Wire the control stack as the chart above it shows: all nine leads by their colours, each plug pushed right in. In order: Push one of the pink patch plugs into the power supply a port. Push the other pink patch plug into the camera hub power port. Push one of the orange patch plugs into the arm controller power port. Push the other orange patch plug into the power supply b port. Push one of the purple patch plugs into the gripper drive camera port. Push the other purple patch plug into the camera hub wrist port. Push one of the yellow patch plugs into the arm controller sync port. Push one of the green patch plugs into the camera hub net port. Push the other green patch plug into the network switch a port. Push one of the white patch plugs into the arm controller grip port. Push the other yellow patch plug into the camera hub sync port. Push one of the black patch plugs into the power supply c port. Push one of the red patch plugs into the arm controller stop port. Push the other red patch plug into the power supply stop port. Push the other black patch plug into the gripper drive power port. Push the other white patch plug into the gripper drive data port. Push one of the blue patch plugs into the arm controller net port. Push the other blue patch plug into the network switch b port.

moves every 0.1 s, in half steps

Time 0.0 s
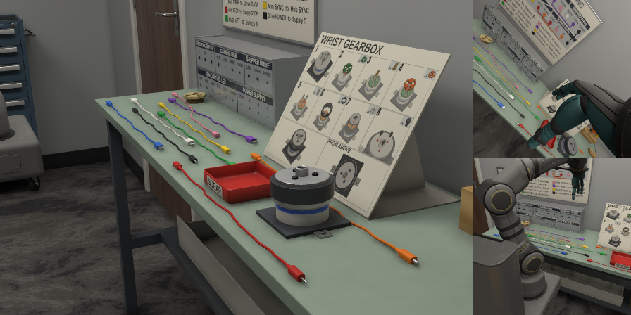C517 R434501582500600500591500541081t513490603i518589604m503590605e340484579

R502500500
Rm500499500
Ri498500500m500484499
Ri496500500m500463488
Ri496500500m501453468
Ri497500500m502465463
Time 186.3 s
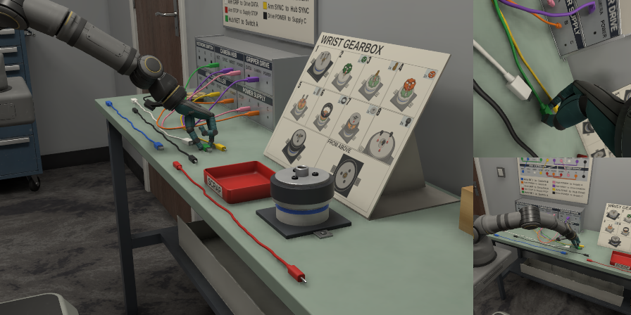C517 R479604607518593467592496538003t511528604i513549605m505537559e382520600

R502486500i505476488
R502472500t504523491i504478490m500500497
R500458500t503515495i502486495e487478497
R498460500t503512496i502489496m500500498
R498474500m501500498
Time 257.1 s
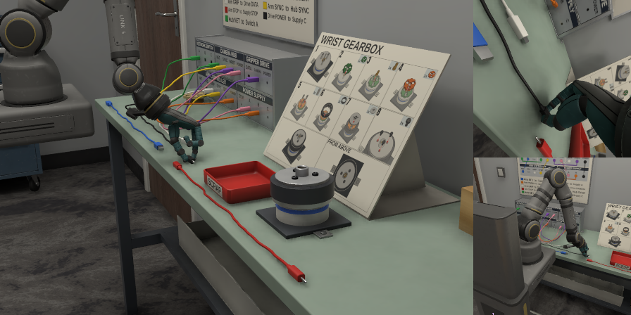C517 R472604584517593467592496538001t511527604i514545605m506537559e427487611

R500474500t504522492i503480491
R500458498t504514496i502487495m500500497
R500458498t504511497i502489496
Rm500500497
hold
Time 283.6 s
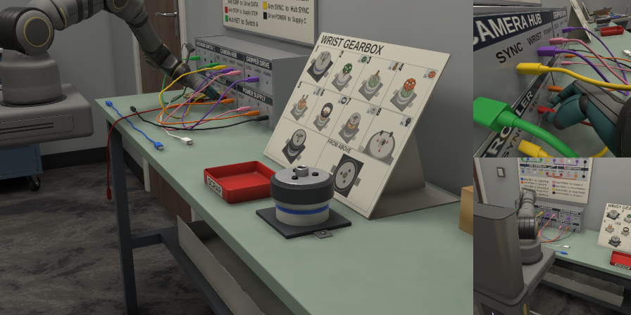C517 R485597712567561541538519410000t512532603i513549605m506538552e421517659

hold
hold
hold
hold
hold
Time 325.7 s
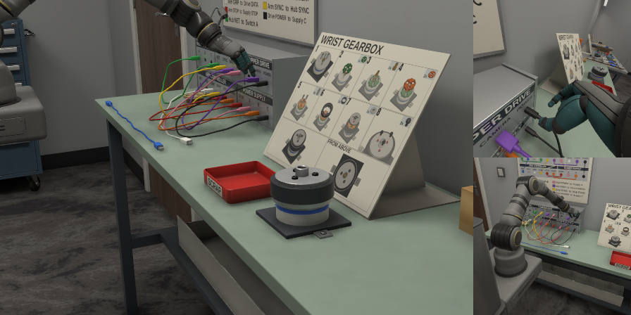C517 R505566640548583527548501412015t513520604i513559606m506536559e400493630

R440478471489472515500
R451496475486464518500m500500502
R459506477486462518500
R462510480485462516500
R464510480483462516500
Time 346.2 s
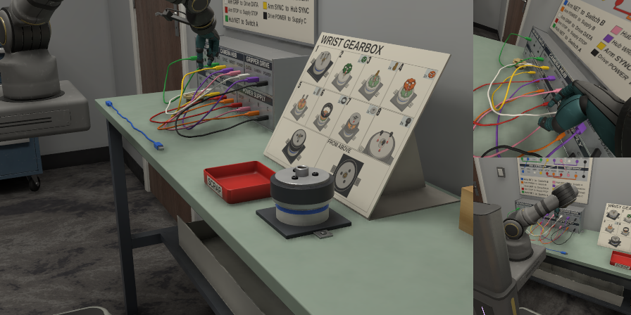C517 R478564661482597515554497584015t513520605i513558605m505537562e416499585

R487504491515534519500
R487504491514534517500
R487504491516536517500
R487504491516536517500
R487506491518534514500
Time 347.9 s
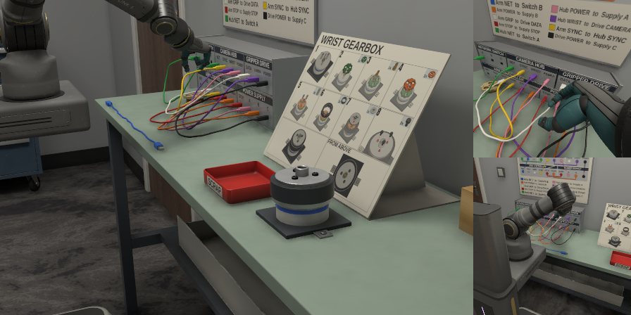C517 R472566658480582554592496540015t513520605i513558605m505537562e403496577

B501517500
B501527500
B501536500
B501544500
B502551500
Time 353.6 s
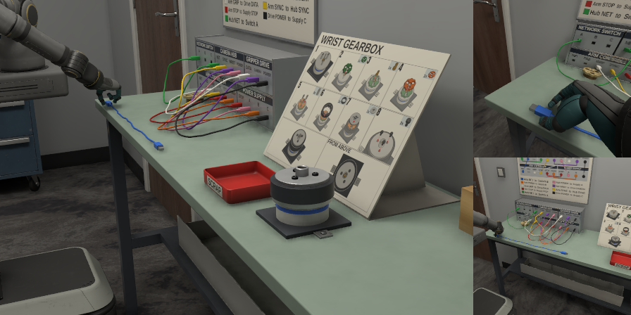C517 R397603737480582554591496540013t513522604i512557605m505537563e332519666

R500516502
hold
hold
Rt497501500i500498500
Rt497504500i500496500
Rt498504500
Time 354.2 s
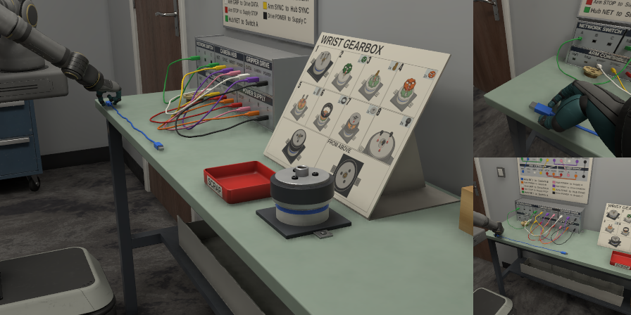C517 R397604736479582554591497540012t515523604i513557605m505537563e332519666

Ri501495500
Rt498504500i501495500
Rt497505500i500495500
Rt497505500i500494500
Rt497506500i500494500
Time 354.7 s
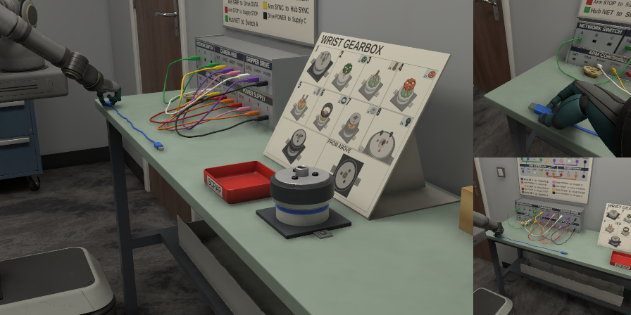C517 R397604736479582554591497540007t516525605i513551606m505537563e332519666

Rt497503499i500495499
Rt498512496i502489496m500500499
R500508502t500522491i504480490m500500497
Rt500529487i505475487
R502504501m500500497
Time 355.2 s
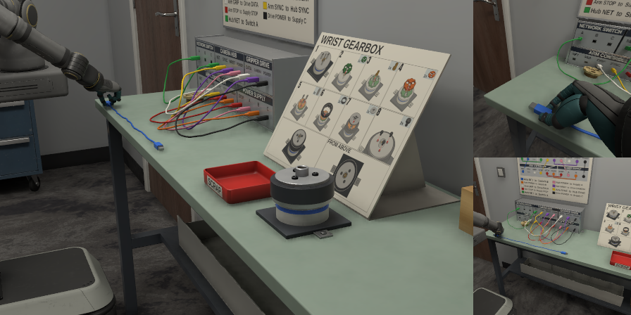C517 R397604737479582554591496540003t516527605i513548605m505537560e332520666

R502496501t500527488m500500497
R502484501
R502466501i505475487m500500497
R500456500t500520493i504481492
R500466500t499512496i502488496m500500497
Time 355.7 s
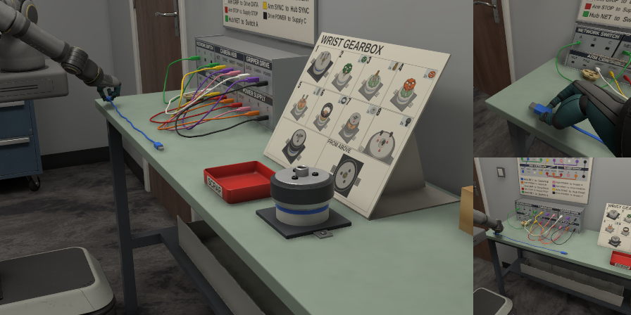C517 R397599737480582554591496540003t515527604i513549605m505537556e331516667

hold
Rm500500498
Ri502487495m500501498
hold
R507500502500502500500
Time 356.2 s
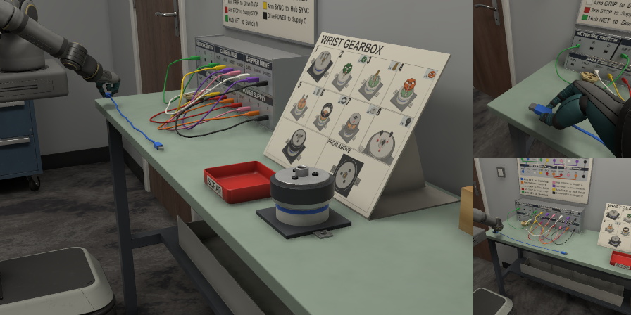C517 R397597737480582554591496540004t515527604i513549606m505538553e329515668

R529496509500514500500
R556490518500530500500
R575488523500540500500
R584488525500542500500t501515495i503484494
R580488524500544498500t501518494i503482492
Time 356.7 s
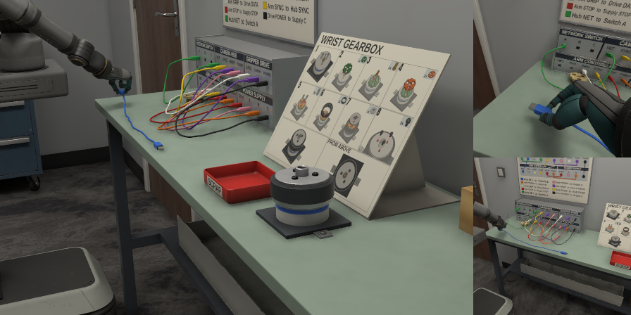C517 R409595740491582557598497520004t515527604i513549606m505538553e340510669

R573488522500544498500t501520493i504479491
R564488520501544498500t502523491i505477489
R562488520501544498500t502525489i505475487
R556488518500544500500t502526488i505474486
R548490513500544500500i505474487
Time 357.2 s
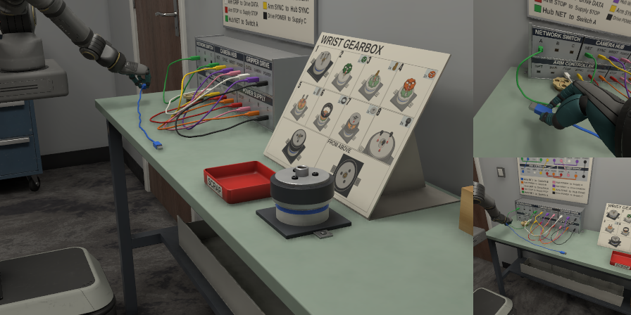C517 R425593745511581557599496486003t515528604i513549605m505538553e357503676

R542492511500544498500
R538496512500544498500
R529498509500544498500
R520500507500544500500
R511502504500544500500
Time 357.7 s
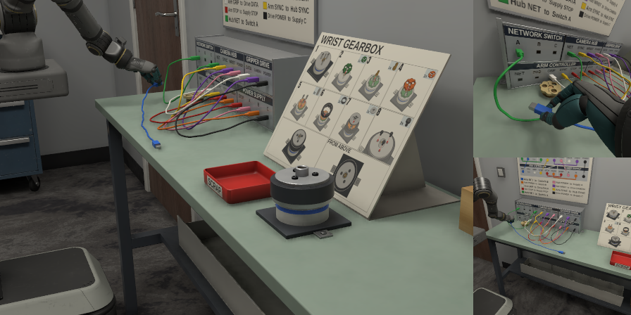C517 R434592746531581550588496453003t515528604i514549606m505538553e369501684

R504504501498542500500
R498506499498542500500
R494506499500542500500
R499508502500544498500
R510508508500544498500e553542531
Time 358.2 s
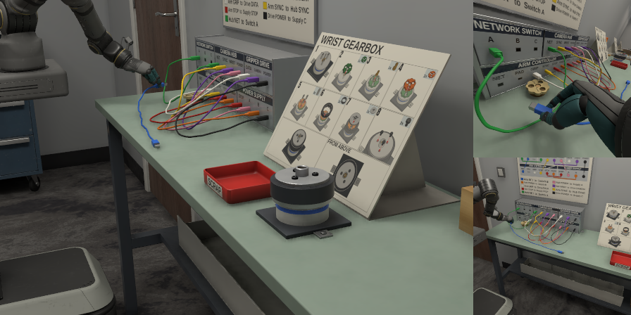C517 R434593746546581537567495426003t515529604i514550606m505538553e379506690

R529510518498544500500
R543510527498542500500
R552512537500534500500t502522491i504475488
R554512545500526500500t503524489i505473486
R552510547t502518493i503479490e537538551
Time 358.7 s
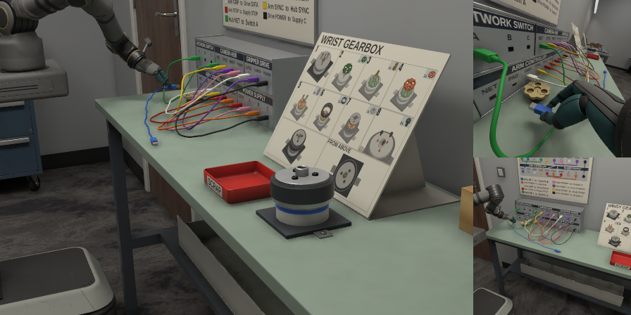C517 R444595752555581521542495409003t515528604i514549606m505538553e392516702

R548508546500506500500t502520492i504477489
R544506539t502522491i504475488
R538504532t502525489i504473486
R534502523t502522491i505477489
R526500514t500515495i503484493m500500499
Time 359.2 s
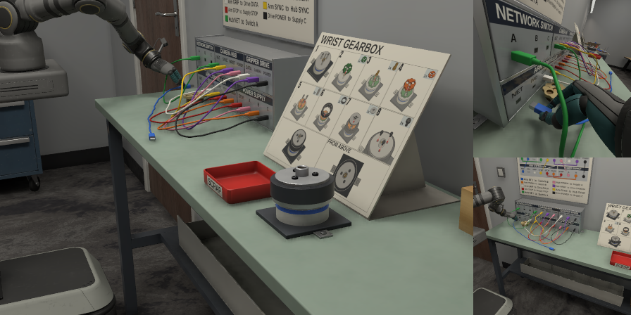C517 R454597760555581519540495408003t516528604i513549606m505538553e397521710

R519500510t499511497i502487495
R514500505
hold
Rt500513496
hold
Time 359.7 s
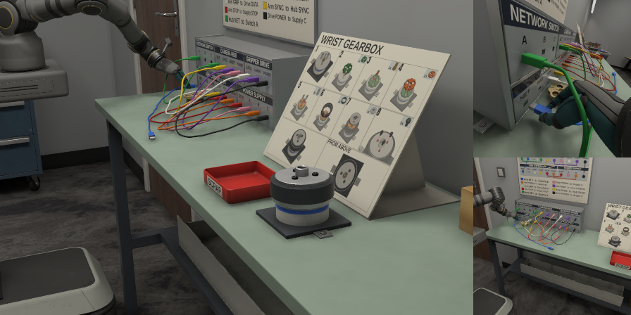C517 R457597762555581519540495408004t516527605i513549605m505538552e398522712

hold
hold
hold
hold
hold
R500498498
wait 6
R505500503
R512500507500500498500
R514500509
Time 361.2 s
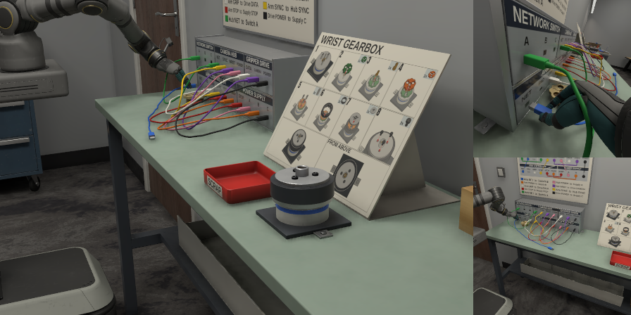C517 R458597762556581519540494408004t516527605i513549605m505538552e398522712

R514500507
R512500505
R510500506
R508500506
Rt501514495i502486495m500500501
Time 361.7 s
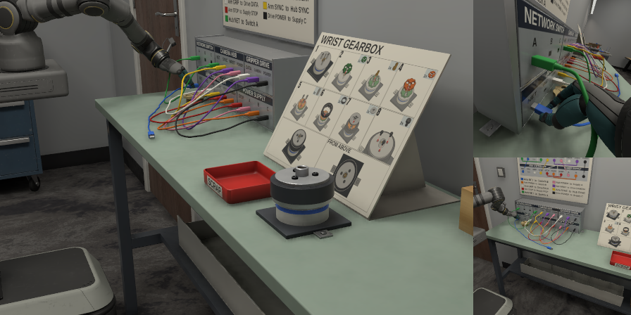C517 R460597763556581519540494408004t515527605i513549605m505538552e399523714

Rt502517494i503484493
R502498501t502519493i503481492
Rt502521492i504478490
Rt502523490i503476488
Rt502526488i501473485
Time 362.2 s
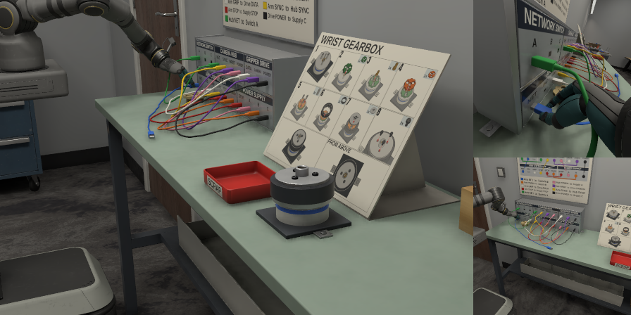C517 R460597763556581519540494408003t516528604i514549605m505538553e399523714

R505500505t503529486i505470483
R509500504t503530486
R516500506e502510501
R518500508502498500500t503530485
R521498509
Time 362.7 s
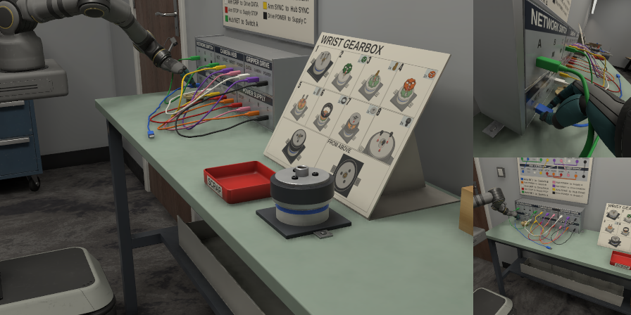C517 R461597764556581520540495408003t515528604i513549605m505538553e399524715

R523500511
R523500511
R516500508500498500500
Rt503529485
hold
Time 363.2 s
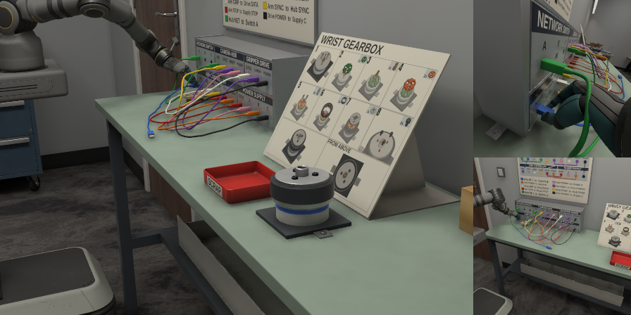C517 R463597765555581520540495409002t512529604i513550606m505538553e399524715

hold
R512502507
hold
hold
R502502500
R494502493
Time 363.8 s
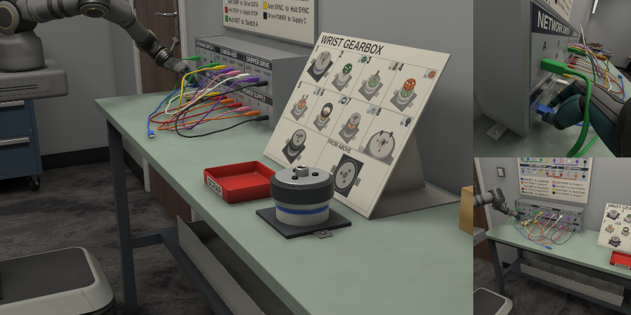C517 R463597765556581520540495409002t512530604i513550606m505538553e399524715

R494502491
hold
Rt502526488i506471485
R499500496t503529485i507469482
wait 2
Re498482511
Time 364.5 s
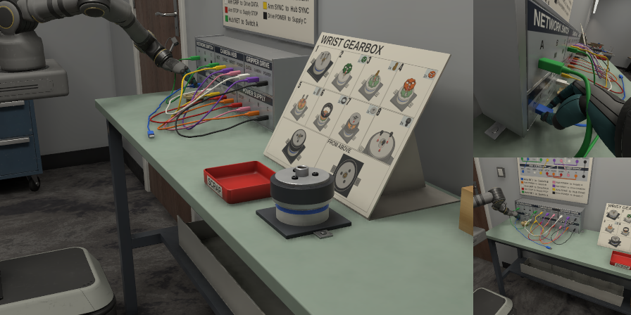C517 R462597764556580521541495409003t514529604i513549606m505538553e399523714

Re496450534
R498502499e492426560
Re485420574
Re478426581
Re474436582
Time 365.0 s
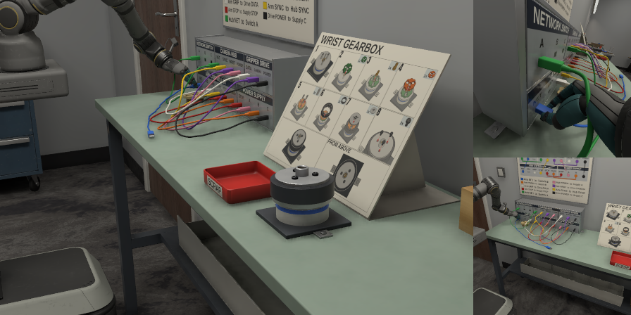C517 R462597764556580521541495409003t514529604i513549606m505538553e396509727

Re471444585
Re467454584
Re465466585
Rt501530485e462474583
Re460482582
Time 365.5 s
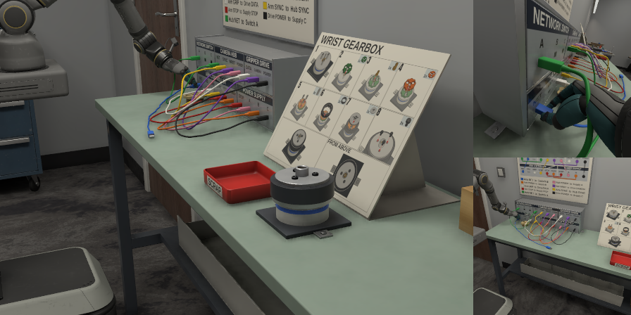C517 R462597764556580521541495409003t514529604i513549606m505538553e389500746

Re459490580
R497500497e457496578
Re457504578
Re455512577
Re452518575
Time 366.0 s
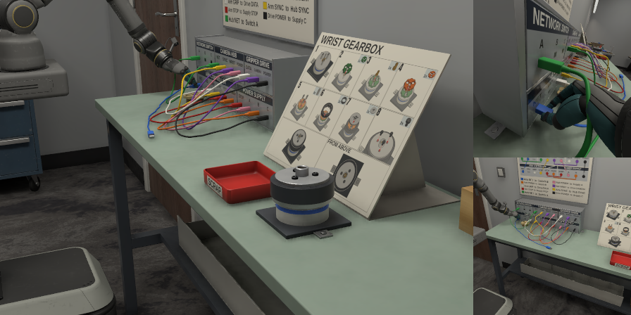C517 R462597764556580521541495409003t513529604i513550606m505538553e379499764

Re451526571
Re453532569
Rt501520492i504479491e458532557
R500500498t500505499i501495499
R501500498t500499500i500501500
